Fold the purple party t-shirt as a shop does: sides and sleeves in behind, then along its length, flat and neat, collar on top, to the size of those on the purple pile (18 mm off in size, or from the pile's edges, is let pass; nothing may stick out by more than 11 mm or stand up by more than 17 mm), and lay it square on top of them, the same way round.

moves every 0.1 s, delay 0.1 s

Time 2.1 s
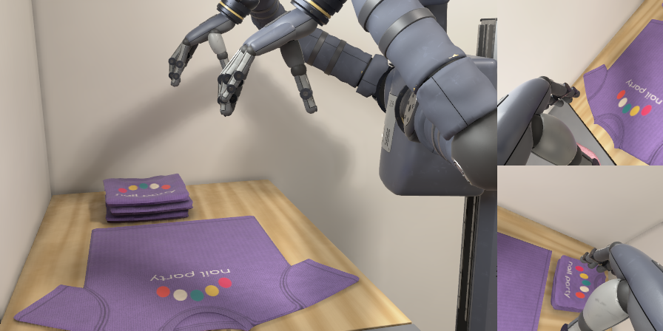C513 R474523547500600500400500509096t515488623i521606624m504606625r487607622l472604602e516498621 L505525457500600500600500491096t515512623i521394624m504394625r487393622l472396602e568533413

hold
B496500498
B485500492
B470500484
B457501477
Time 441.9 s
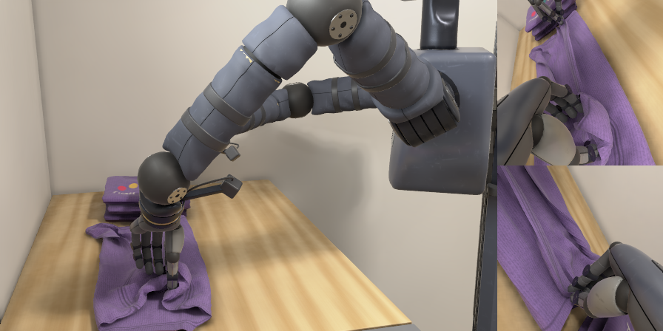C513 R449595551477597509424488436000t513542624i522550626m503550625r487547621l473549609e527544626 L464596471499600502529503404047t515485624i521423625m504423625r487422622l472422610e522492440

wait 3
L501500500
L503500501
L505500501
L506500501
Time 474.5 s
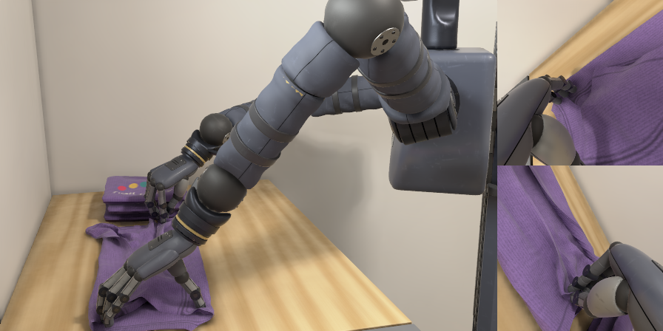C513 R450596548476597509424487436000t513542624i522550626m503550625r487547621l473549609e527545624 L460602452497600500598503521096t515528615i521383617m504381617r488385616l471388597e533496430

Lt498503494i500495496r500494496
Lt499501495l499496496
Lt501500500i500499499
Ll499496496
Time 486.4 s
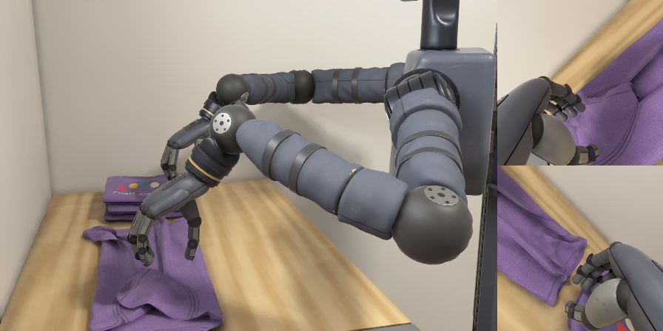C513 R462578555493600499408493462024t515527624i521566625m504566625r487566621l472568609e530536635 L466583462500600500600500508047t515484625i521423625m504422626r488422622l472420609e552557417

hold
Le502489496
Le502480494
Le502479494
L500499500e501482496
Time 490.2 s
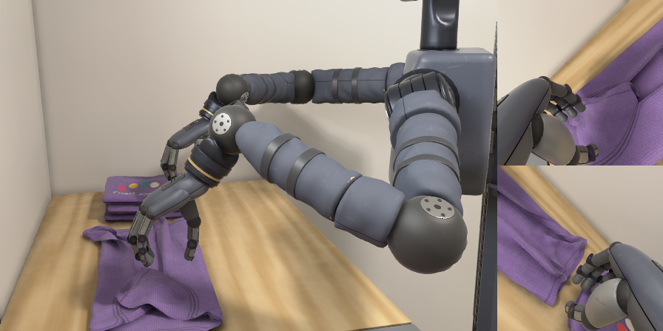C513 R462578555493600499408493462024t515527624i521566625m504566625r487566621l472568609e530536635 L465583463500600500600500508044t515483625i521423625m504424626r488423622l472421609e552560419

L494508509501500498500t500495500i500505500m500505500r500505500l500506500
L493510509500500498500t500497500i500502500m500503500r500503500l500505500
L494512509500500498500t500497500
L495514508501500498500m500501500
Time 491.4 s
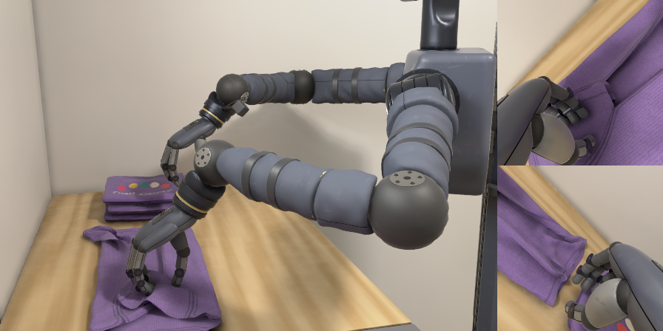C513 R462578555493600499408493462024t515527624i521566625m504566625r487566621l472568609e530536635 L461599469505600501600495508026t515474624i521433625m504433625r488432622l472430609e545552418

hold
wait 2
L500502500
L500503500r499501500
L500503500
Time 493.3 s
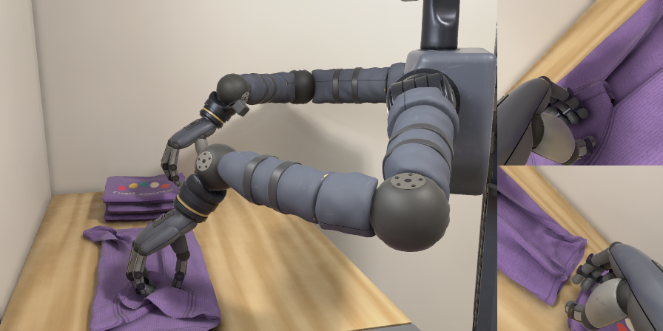C513 R462578555493600499408493462024t515527624i521566625m504566625r487566621l472568609e530536635 L461600469504600501600496508025t515474625i521433625m504433625r488432621l472430609e546553418

L500498501500501499500
L500493502500501500500m500497502r499501500
L499488503500501501500i500498500
L499483503500502501500
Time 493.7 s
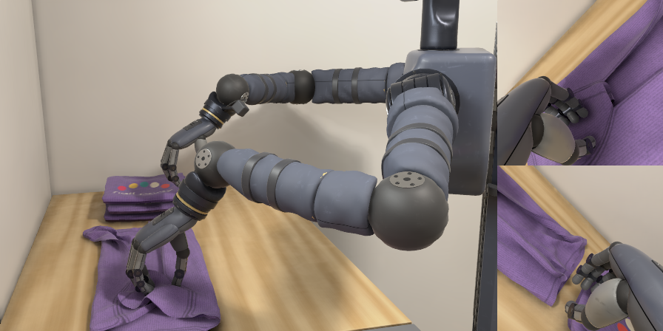C513 R462578555493600499408493462024t515527624i521566625m504566625r487566621l472568609e530536635 L461598470504600501600496507027t515474625i521431626m504431626r488432621l472430609e545553418

L500481504499502501500i500501499m500502499
L500483504499501502500i500502500
L499485503500501502500i500502500
L499489502
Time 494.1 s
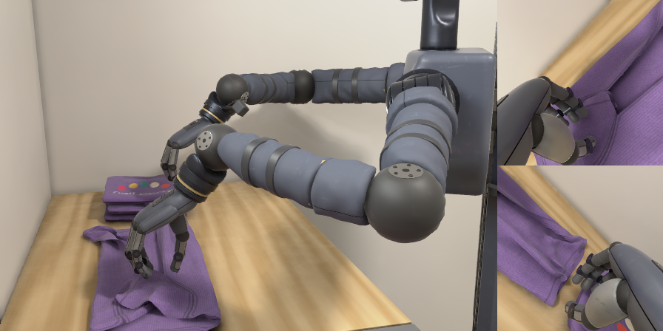C513 R462578555493600499408493462024t515527624i521566625m504566625r487566621l472568609e530536635 L461591471502600500600498505027t515474625i521432626m504432626r487433621l472430609e544550418

L500493501
L500497501
hold
L500499500
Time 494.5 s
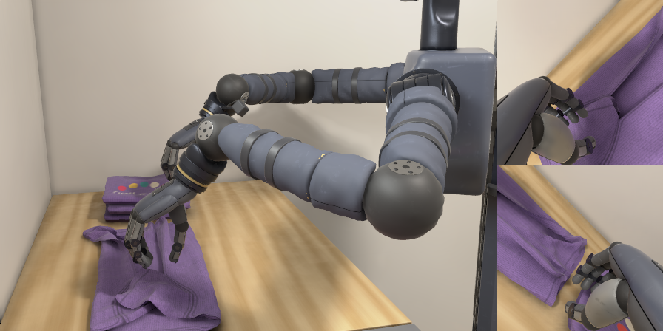C513 R462578555493600499408493462024t515527624i521566625m504566625r487566621l472568609e530536635 L460588472501600500600499504026t515474625i521433626m504432626r487433621l472430609e544549418

hold
L500500501
L499501503
L497502506500501499500
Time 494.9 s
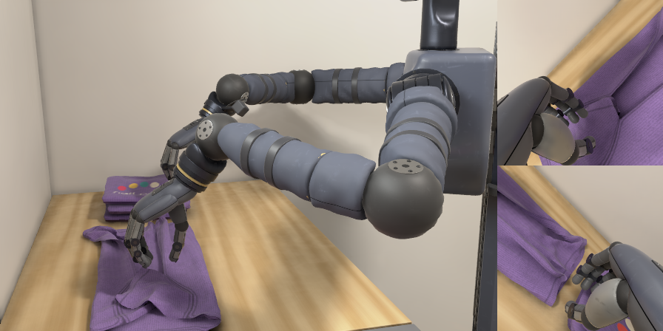C513 R462578555493600499408493462024t515527624i521566625m504566625r487566621l472568609e530536635 L460588472501600500600499504026t515474625i521433626m504432626r487433621l472430609e543548418

L496504510e490484501
L495506510500500499500e489492503
L495509509500499498500e489511506
L495511509e490525509
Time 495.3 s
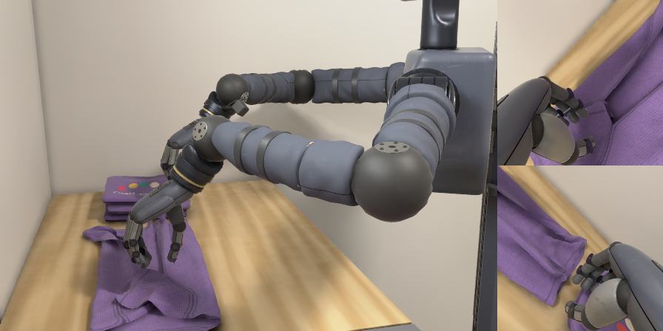C513 R462578555493600499408493462024t515527624i521566625m504566625r487566621l472568609e530536635 L459589475503600500600497503026t515474625i521433626m504432626r487433621l472430609e540543418

L496513508501500499500
L497514506
L498513504
L499512502
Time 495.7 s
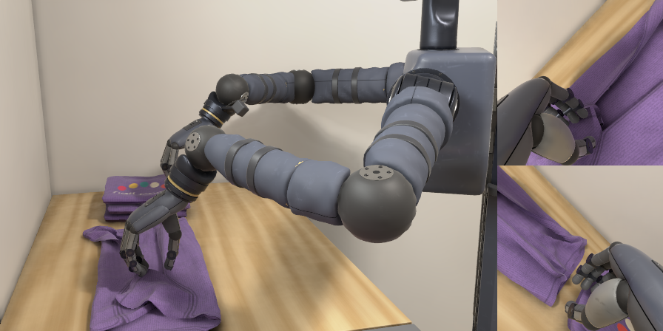C513 R462578555493600499408493462024t515527624i521566625m504566625r487566621l472568609e530536635 L457595479505600501600495504026t515474625i521433626m504432626r487433621l472430609e537552421

L500510501
L500506500
L500503500
L500501500500500499500
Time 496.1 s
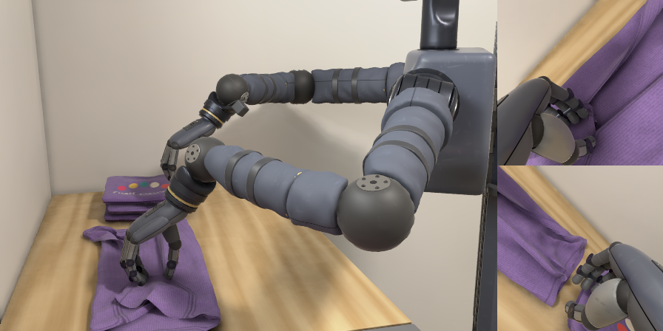C513 R462578555493600499408493462024t515527624i521566625m504566625r487566621l472568609e530536635 L457599479504600501600496504026t515474625i521433626m504432626r487433621l472430609e537554422

hold
hold
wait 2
Li500500499m500501499
L500502500
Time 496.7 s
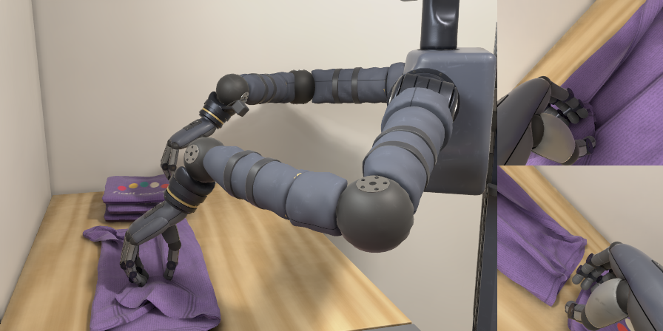C513 R462578555493600499408493462024t515527624i521566625m504566625r487566621l472568609e530536635 L457599479505600501600495504026t515474625i521433626m504432626r487433621l472430609e536555422

L500503500
L500503500
L501503501i500499501
L501503501m500499501
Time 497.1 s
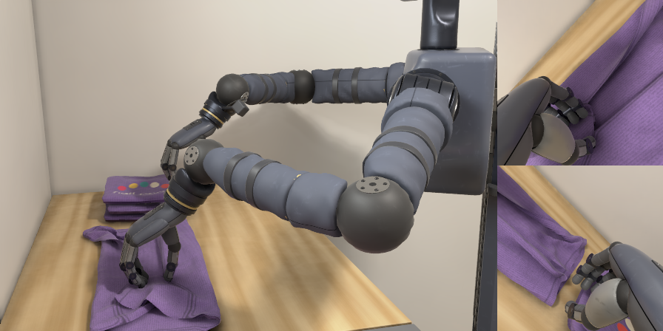C513 R462578555493600499408493462024t515527624i521566625m504566625r487566621l472568609e530536635 L456600479505600501600495504025t515474625i521433625m504433624r487433621l472430609e536555422

L501503500r501499500
L500504500
R500500500
hold
L501505500
Lm500498501
Li501498500
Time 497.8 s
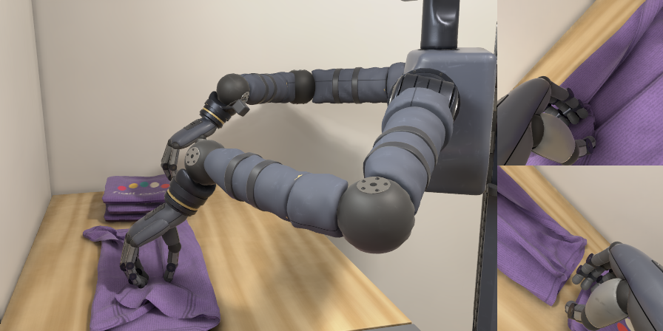C513 R462578555493600499408493462024t515527624i521566625m504566625r487566621l472568609e530536635 L456600479504600501600496504025t515474625i521433625m504433625r488432621l472430609e537555422

hold
Lr499499501
L501504500i500498501
L501501500m500498501
L501497499
L502491498m500498501
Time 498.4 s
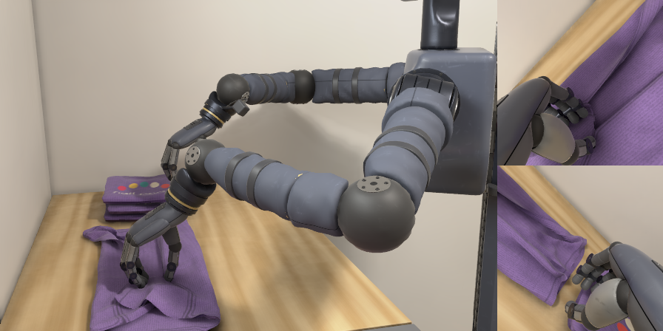C513 R462578556493600499408493462024t515527624i521566625m504566625r487566621l472568609e530536635 L457599479505600501600495504026t515474625i521432626m504432625r487432622l472430609e537555422

L503486497r500500499
L504484495i500501500m500501500
L505486494500500499500
L506492491
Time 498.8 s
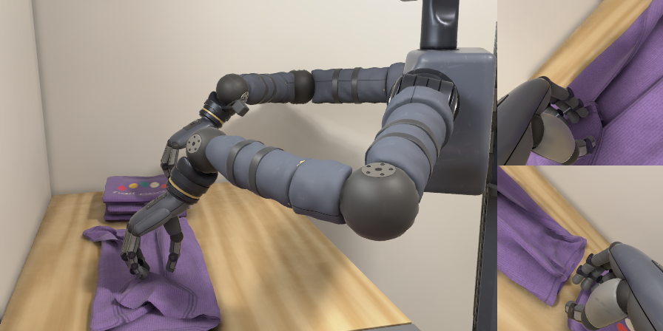C513 R462578555493600499408493462024t515527624i521566625m504566625r487566621l472568609e530536635 L458594477505600501600495504027t515474625i521432626m504432626r487432621l472430609e537550421

L507497491e507459491
L509499491500501500500e507442492
L511499487e509435497
L512499483e510440502
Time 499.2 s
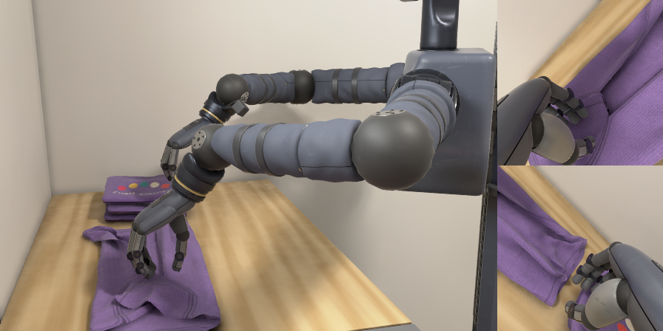C513 R462578555493600499408493462024t515527624i521566625m504566625r487566621l472568609e530536635 L461593473506600501600494503026t515474625i521432626m504432626r487432621l472430609e540533417

L513501482
L512500481500499500500
L511499482
L509500484
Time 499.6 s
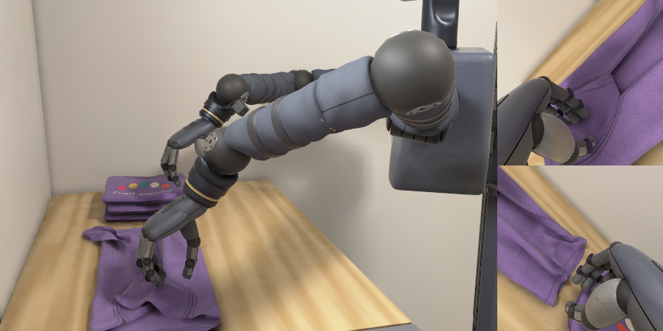C513 R462578555493600499408493462024t515527624i521566625m504566625r487566621l472568609e530536635 L467593465506600501600494504026t515474625i521432626m504432626r487432621l472430609e545511419

L508501486
L506507488
L504515489
L502516491
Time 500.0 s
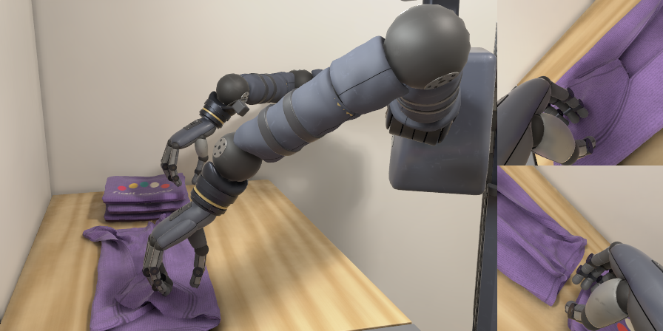C513 R462578555493600499408493462024t515527624i521566625m504566625r487566621l472568609e530536635 L470595460506600501600494504026t515474625i521432626m504432626r487432621l472430609e549504420

L500511494
L493506497
L486502498
L480501499
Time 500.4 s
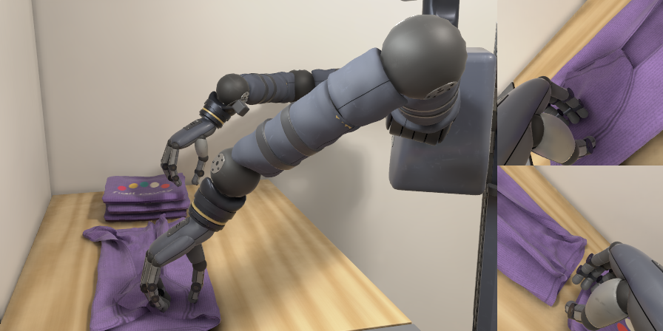C513 R462578555493600499408493462024t515527624i521566625m504566625r487566621l472568609e530536635 L468599457506600501600494504026t515474625i521433626m504432626r487432621l472430609e548507419

L478500500
L478500499
L479499499
L480499500
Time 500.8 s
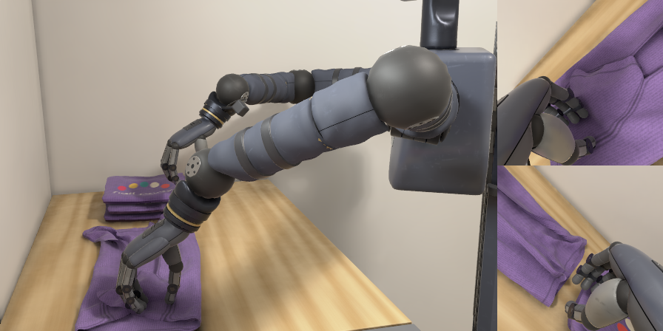C513 R462578555493600499408493462024t515527624i521566625m504566625r487566621l472568609e530536635 L459599457506600501600494504026t515474625i521433626m504432626r487432621l472430609e544515418

L480500500
L482499500
L485498500500501501500
L487493501500501502500
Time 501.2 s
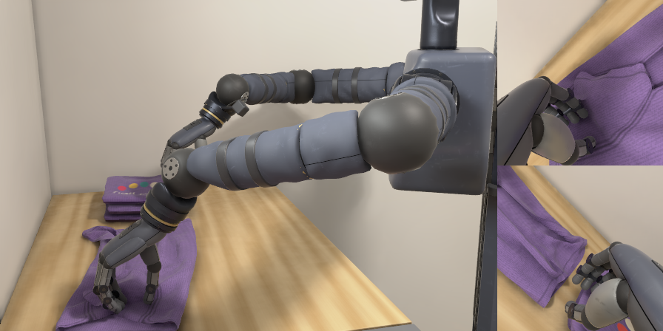C513 R462578555493600499408493462024t515527624i521566625m504566625r487566621l472568609e530536635 L451599456506600501600494504026t515474625i521433626m504432626r487432621l472430609e541528417

L489487503499501503500
L491483504499502503500
L492481504499502503500
L493483505500502502500
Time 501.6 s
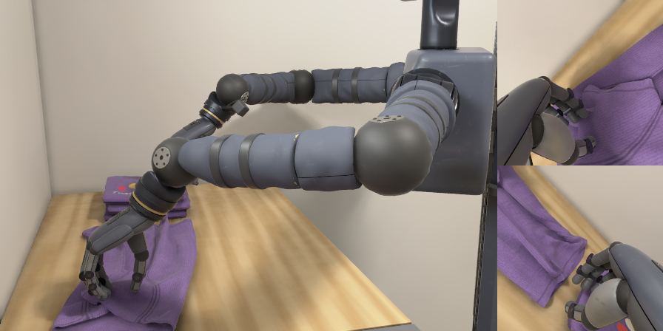C513 R462578555493600499408493462024t515527624i521566625m504566625r487566621l472568609e530536635 L446593457502600500600498501026t515474625i521433626m504432626r487432621l472430609e539535418

L493487506500502502500
L493489507
L493490509499502501500
L494490512
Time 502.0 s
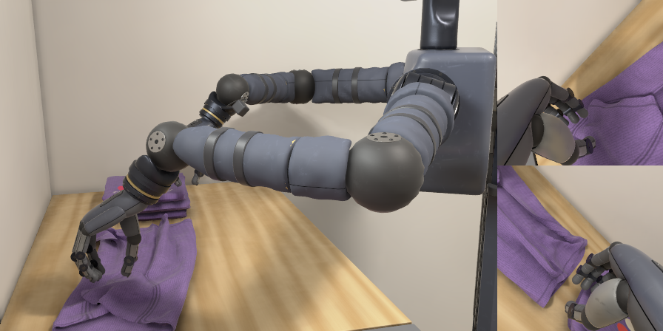C513 R462578555493600499408493462024t515527624i521566625m504566625r487566621l472568609e530536635 L443587460500600500600500499026t515474625i521433626m504432626r487432621l472430609e538541419

L494491514500502501500
L495492516
L495493518500501501500
L495493520500502501500
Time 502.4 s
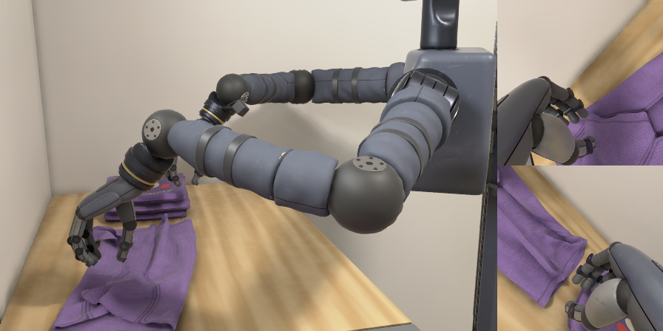C513 R462578555493600499408493462024t515527624i521566625m504566625r487566621l472568609e530536635 L440584466499600500600501496026t515474625i521433626m504432626r487432621l472430609e533549422

L496494521
L497496520500501501500
L497497518500501501500
L498499514
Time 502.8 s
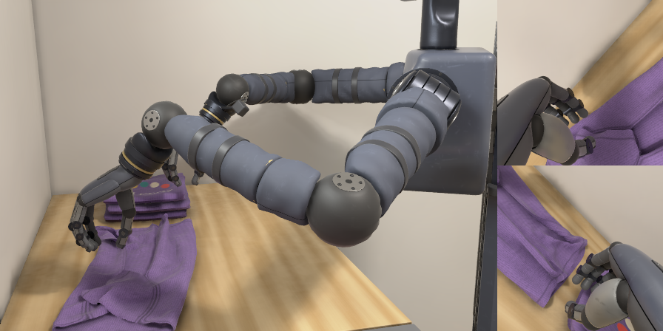C513 R462578555493600499408493462024t515527624i521566625m504566625r487566621l472568609e530536635 L438582475498600499600502494026t515474625i521433626m504432626r487432621l472430609e527555427

L499499510500501500500
L500500505
hold
hold
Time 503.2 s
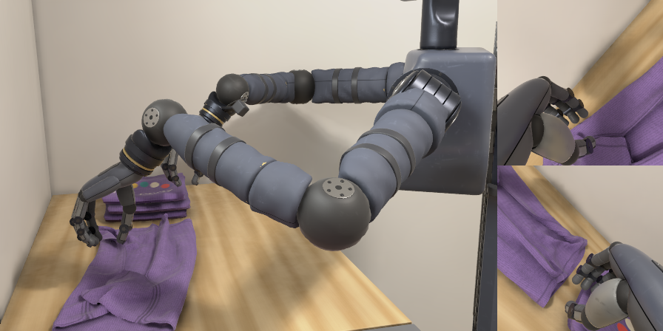C513 R462578555493600499408493462024t515527624i521566625m504566625r487566621l472568609e530536635 L438581478498600499600502493026t515474625i521433626m504432626r487432621l472430609e525557430

L501500496t500502500i500498500m500499500r500499500l500499500
L502501491500499500500t500510500i500490500m500490500r500490500l500491500
L503502485t500518500i500482500m500482500r501487501l500482500
L505503481500498500500r501487500
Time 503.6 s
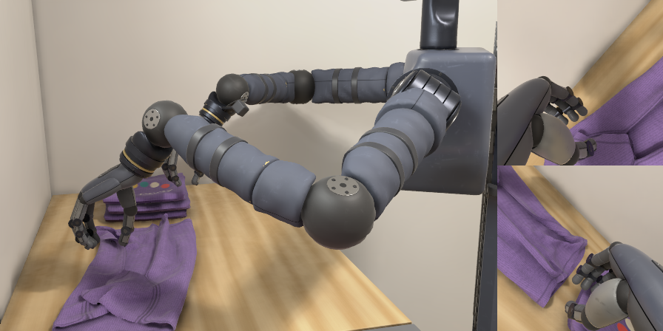C513 R462578555493600499408493462024t515527624i521566625m504566625r487566621l472568609e530536635 L439582476498600499600502494039t515480625i521426626m504426626r487425621l472424609e526556429

L506504476500497499500m500492499r500491500
L506505473500497499500
L506505472
L506505472500498500500
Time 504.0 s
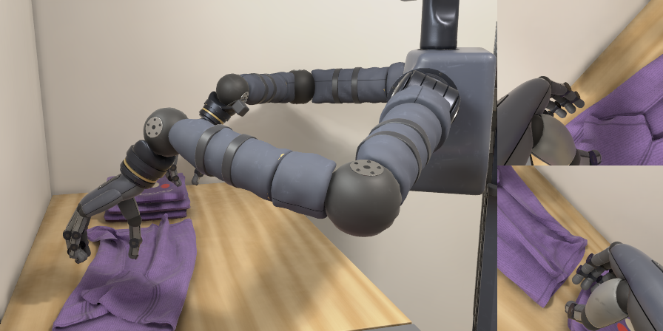C513 R462578555493600499408493462024t515527624i521566625m504566625r487566621l472568609e530536635 L441584465498600499600502498062t515492625i521414626m504414625r487414622l472412609e532550423

L506505472500497499500
L506505473500497499500
L506505473500497500500
L506505473500497500500
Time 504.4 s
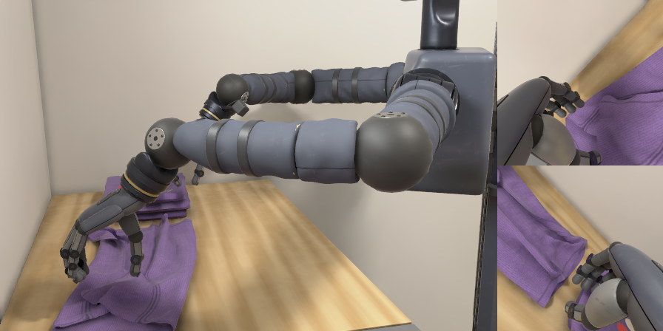C513 R462578555493600499408493462024t515527624i521566625m504566625r487566621l472568609e530536635 L444586453499600499600501501063t515492625i521414626m504414625r487414622l472412609e540534418

L506504475
L505503479501498500500
L503502484500498499500
L502502490500499499500
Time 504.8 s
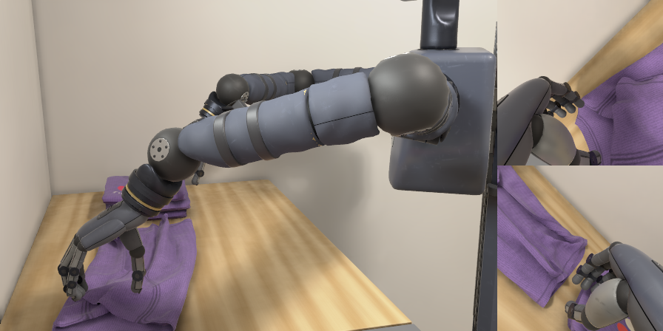C513 R462578555493600499408493462024t515527624i521566625m504566625r487566621l472568609e530536635 L446588444499600500600501504063t515492625i521414626m504414625r487414622l472412609e543517418

L501501495
hold
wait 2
L500502501
L500505501
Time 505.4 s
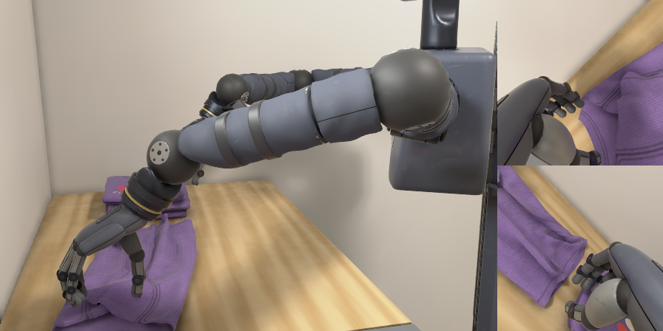C513 R462578555493600499408493462024t515527624i521566625m504566625r487566621l472568609e530536635 L446588441500600500600500505063t515492625i521414626m504414625r487414622l472412609e544516418

L499509500500501501500
L499513500500502501500
L499515500500503501500
L499516500500503501500
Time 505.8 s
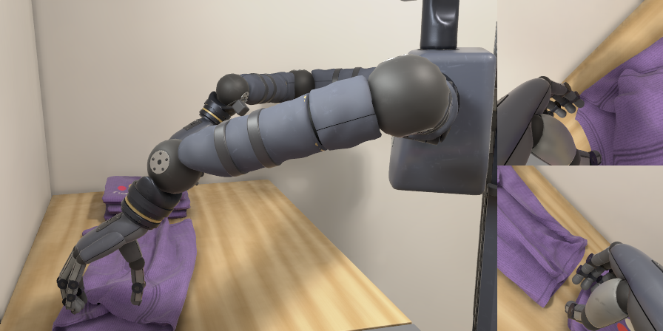C513 R462578555493600499408493462024t515527624i521566625m504566625r487566621l472568609e530536635 L446592441499600500600501504063t515492625i521414626m504414625r487414622l472412609e543518418

L499515500
L499513500500502500500
L499509500
L499506500499501501500
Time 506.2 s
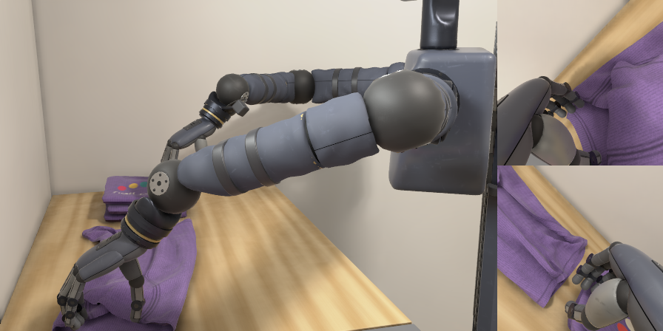C513 R462578555493600499408493462024t515527624i521566625m504566625r487566621l472568609e530536635 L445598441499600500600501500063t515492625i521414626m504414625r487414622l472412609e542523417

hold
L501501501500500500500
hold
L500500500
